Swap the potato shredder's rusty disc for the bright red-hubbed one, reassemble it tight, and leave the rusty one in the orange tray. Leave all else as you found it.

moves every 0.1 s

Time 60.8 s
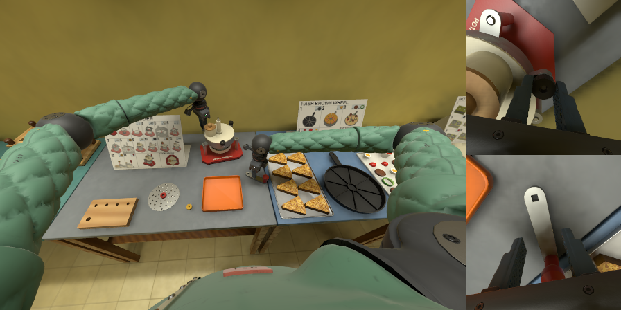C548 R533675370500600500552500585044e651586338 L459647433500600500430500572026e380575334 E486547

L500499497500444500500
L500499496500446500500
L500499496500445500500
L500499496499445500500
L500499496499444500500
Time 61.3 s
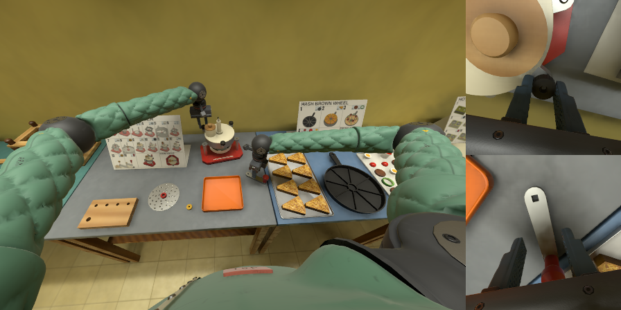C548 R533675370500600500552500585044e651586338 L459647434500600501402500478026e380578333 E486547

L500499496499445500500
L501499496499446500500
L501499496499444500500
L501499496499444500500e514521503
L501499497499446500500e515527501
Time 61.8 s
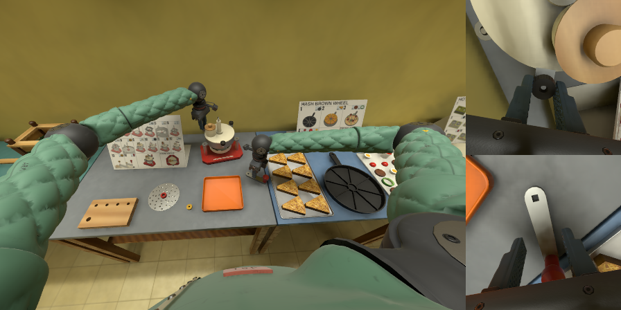C548 R533675370500600500552500585044e651586338 L459646433500600501458501409026e380583333 E486547

L501499497499445500500
L501499497499445500515
L501499497499460500508
L501499497499482500500
L500499499500509500500
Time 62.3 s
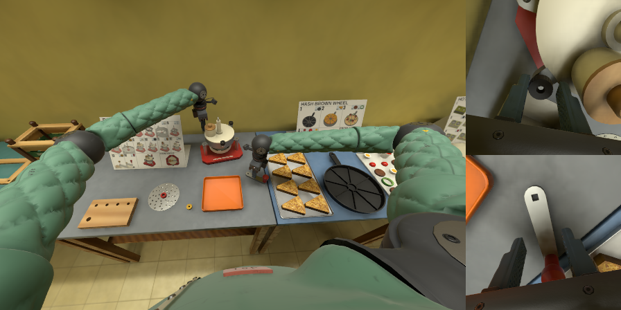C548 R533675371500600500552500585044e651586339 L459647433500600500531500405034e382589332 E486547

L499498499500535500500e506490506
L499498499500550500500
L499498499500553500500
L499498498500553500500
L499498498500554500500
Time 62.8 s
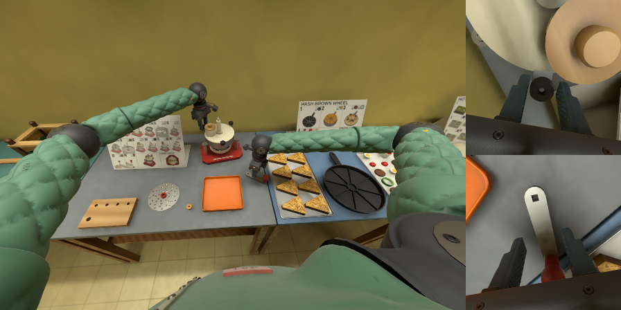C548 R533675371500600500552500585044e651586339 L459647433499600500442500418034e381583333 E486547

L499498499500555500500
L499498499500555500500
L499498499500555500500
L499498498500554500500
L499499498500554500500
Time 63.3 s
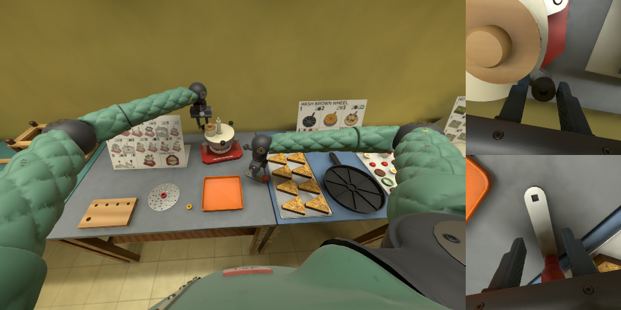C548 R533675371500600500552500585044e651586339 L459647433499600500400499507034e380580334 E486547

L500498499500555500500
L500498499500554500500
L499498499500554500500
L499498498500554500500
L499498498500554500500
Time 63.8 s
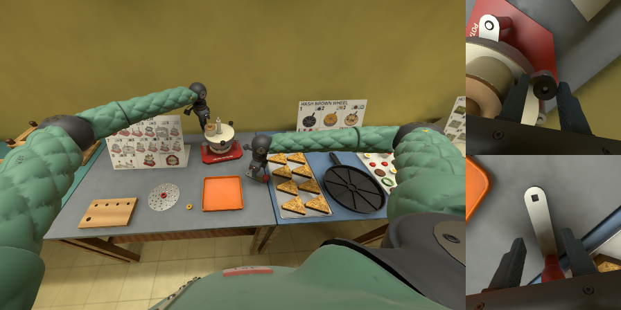C548 R533675371500600500552500585044e651586339 L459646433500600500444499583034e380576334 E486547

L499499498500555500500
L499498499499554500500
L500498499500554500500
L500498499500554500500
L499499498500555500500
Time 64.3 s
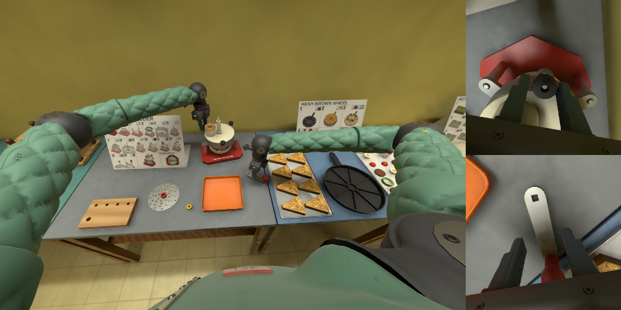C548 R533675371500600500552500585044e651586339 L459647433500600500542500591034e380574335 E486547

L499498499500554500500
L499498498500554500500
L500498498500554500500
L500498499500554500500
L499498499500555500500
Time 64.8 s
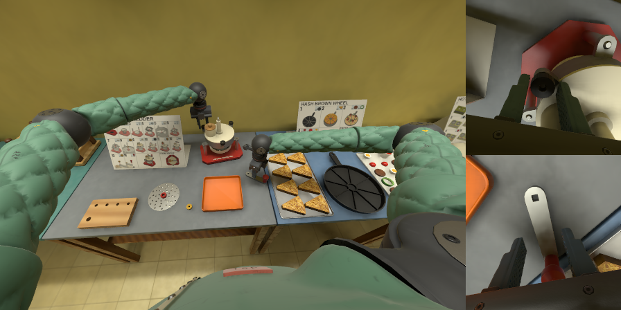C548 R533675371500600500552500585044e651586339 L459646433500600500600500502034e380572335 E486547

L499498499500548500466
L499499499500527500500
L500499499500509500500
hold
hold
hold
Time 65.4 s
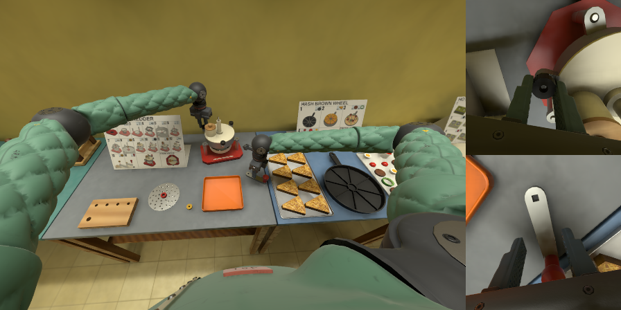C548 R533675371500600500552500585044e651586339 L459646434500600500595500468025e380571335 E486547

L501498498500477500500
L501498498500454500500
L501498498500446500500
L500498498500445500500
L500498498500444500500
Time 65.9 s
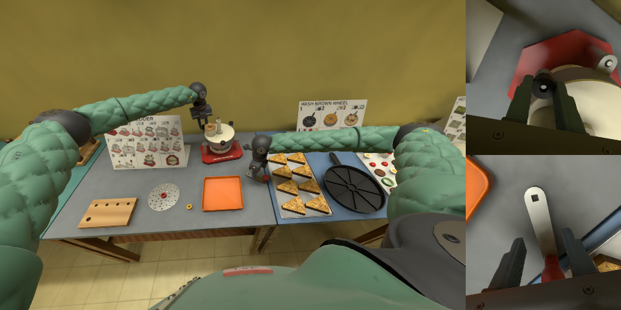C548 R533675370500600500552500585044e651586338 L459646433500600500588500548025e380572335 E486547

L500498498500444500500
L500498498500445500500
L500498498500445500500
L500498497500445500500
L500498497500445500500
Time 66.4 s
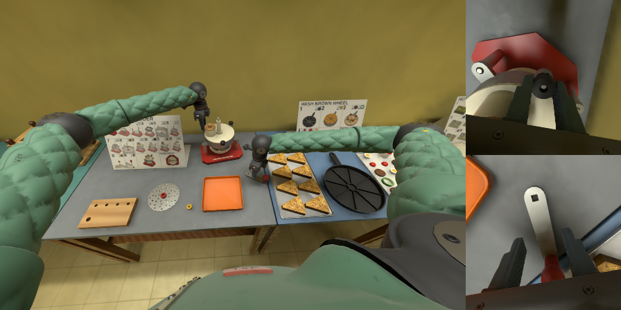C548 R533675370500600500552500585044e651586338 L459646433500600500515500599025e380574334 E486547

L500498497500445500500
L500499497500445500500
L500499497500444500500
L500499496500446500500
L500499496500446500500
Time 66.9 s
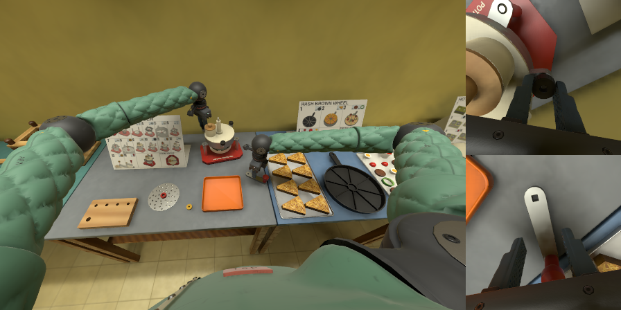C548 R533675370500600500552500585044e651586338 L459646434500600500418499557025e380577334 E486547

L500499496500445500500
L500499496500444500500e509507503
L500499496500445500500
L500499496500445500500
L501499496499446500500e512517502
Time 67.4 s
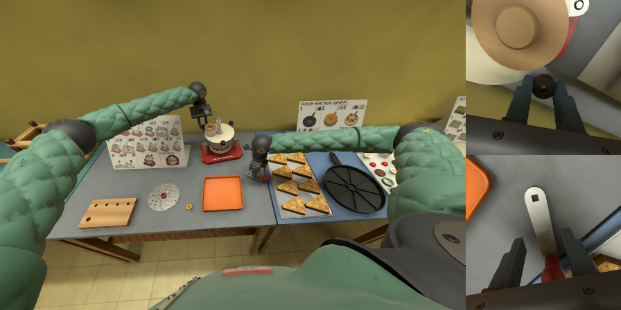C548 R533675370500600500552500585044e651586338 L459646434500600501405500468025e380579333 E486547

L501499496499446500500e512519501
L501499496500444499500
L501499496499444499500
L501499496499445500500
L502499497499444500500
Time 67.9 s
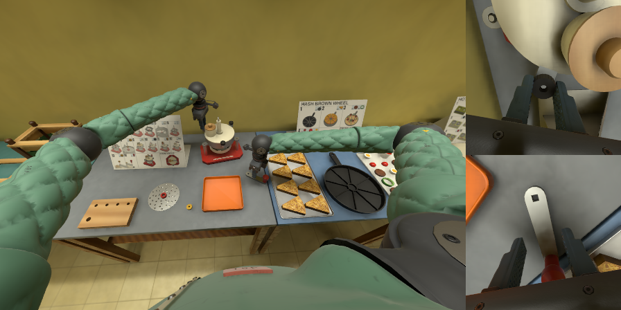C548 R533675370500600500552500585044e651586338 L459646433500600500487500401025e381586332 E486547

L502499497499445499515e514520501
L502499497500460499509
L502499497500481500500
hold
hold
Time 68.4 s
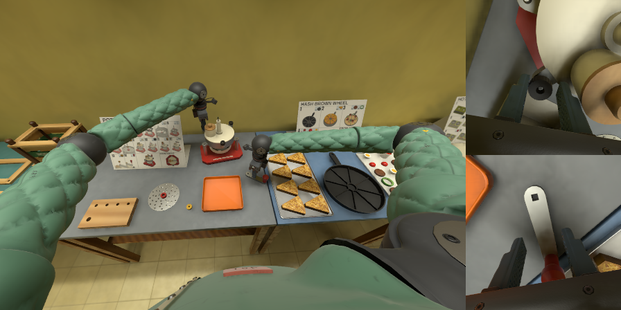C548 R533675371500600500552500585044e650586339 L459646433500600500534500406034e382591332 E486547

L499499499500514500500
L499499499500536500500
L499498499500550500500
L499497499500554500500e505488506
L499498498500555500500
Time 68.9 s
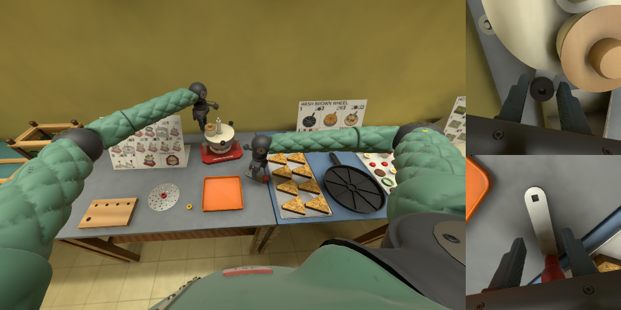C548 R533675371500600500552500585044e651586339 L459646433500600500460500408034e381587333 E486547

L499498498500555500500
L499498499500555500500
L499498499500554500500
L499498499500554500500
L499498498500555500500
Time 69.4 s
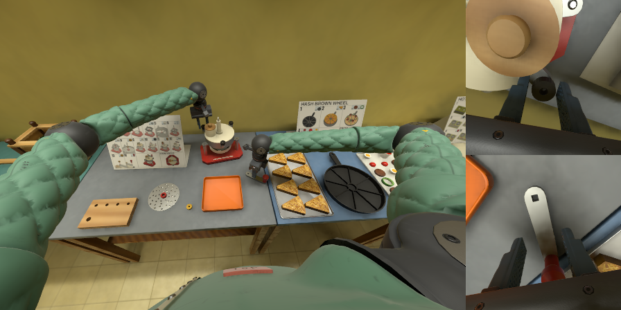C548 R533675371500600500552500585044e651586339 L459646433499600500403499477034e380582333 E486547

L500498498500554500500
L500498499500555500500
L499499499500555500500
L499498499500554500500
L499498498500555500500
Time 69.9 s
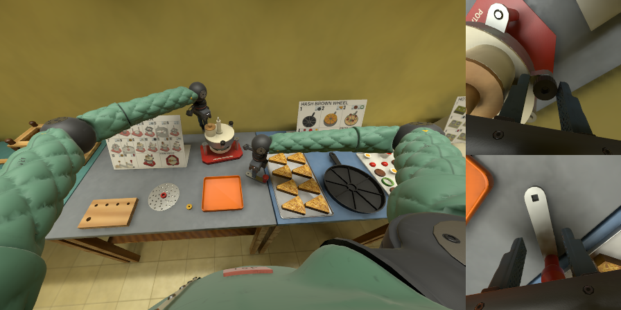C548 R533675371500600500552500585044e651586339 L459646433500600500436499577034e380578334 E486547

L499498498500554500500
L499499498500555500500
L500498499499555500500
L500498499499555500500
L499498499500554500500
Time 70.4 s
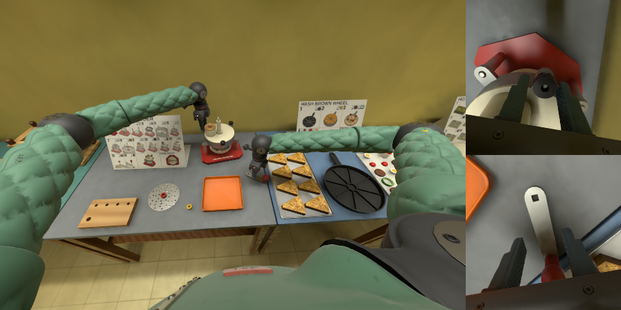C548 R533675371500600500552500585044e651586339 L459646433500600500532500595034e380575335 E486547

L499498498500554499500
L499498498500555499500
L499498499500555500500
L499499499500554500500
L500499498500554500500
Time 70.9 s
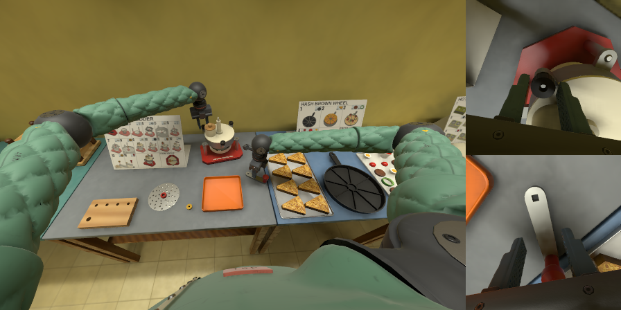C548 R533675371500600500552500585044e651586339 L459646433500600500598500522034e380573335 E486547

L500498498500555500500e509494505
L499497499500547500466
L499497499500527500500
hold
L501499498
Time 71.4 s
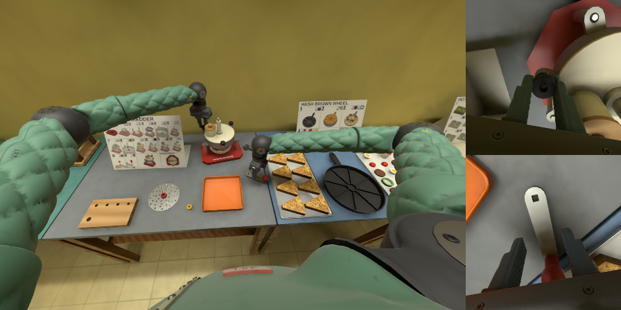C548 R533675371500600500552500585044e651587339 L459646433500600500595500468026e380570335 E486547

hold
hold
L501499498500477500500
L501499498500455500500
L501499498500445500500e509504504
L501499498501444500500
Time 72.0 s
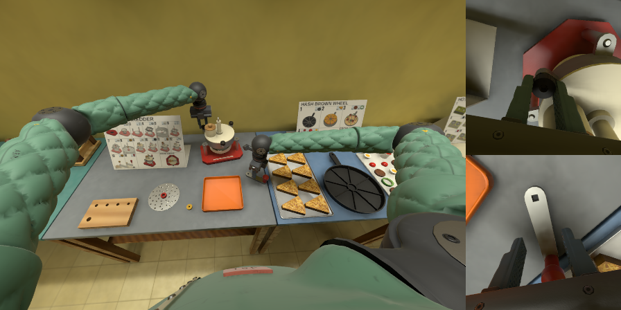C548 R533675371500600500552500585044e651587339 L459646433500600500600500509025e380570335 E486547

L501499498501444500500
L500499498500445500500
L500499498500444499500
L500499498500445500500
L500499497500445500500
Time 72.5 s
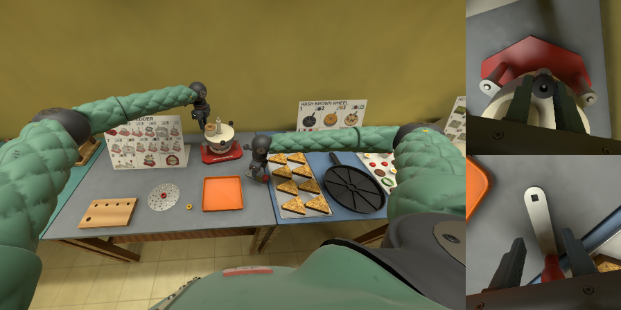C548 R533675370500600500552500585044e651586338 L459646434500600500535500594025e380571335 E486547

L500499497500444499500
L500499497500445499500
L500499497500445500500
L500499497500445500500
L500499496500445500500
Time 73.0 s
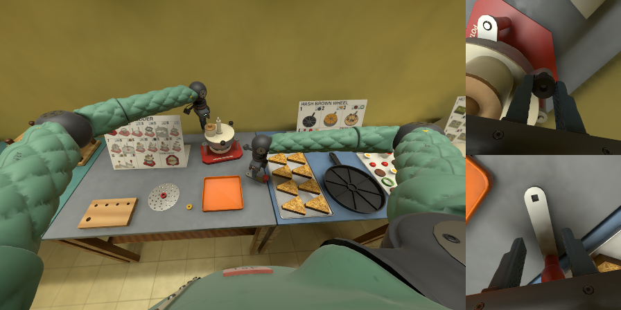C548 R533675370500600500552500585044e651586338 L459646434500600500439500579025e380574334 E486547

L500499496500445500500
L500499496500445500500
L500499496500446500500
L501499496500444500500
L501499496500445500500
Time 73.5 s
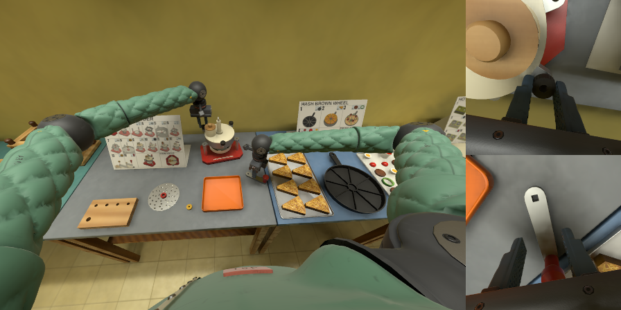C548 R533675370500600500552500585044e651586338 L459646434500600501401500488025e380576334 E486547

L501499496499445499500
L501499496499445499500
L501499496499445499500
L502499496499445499500
L502499496499445499500
